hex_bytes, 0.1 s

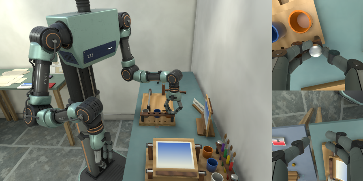R -155 575 496, 10 99 -5, 17 3 99, 29, tips 0 -24 146, 12 23 146, -12 23 146. L 188 666 925, 0 100 0, 90 0 -43, 16, tips 0 16 144, 12 -17 146, -12 -19 146. Base. Camera 767, -3 48 88, 100 6 0

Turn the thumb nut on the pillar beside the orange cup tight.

800800800800800800C43800800800800800800800800800800800800800800800FE0800800800800800800800800800800800800
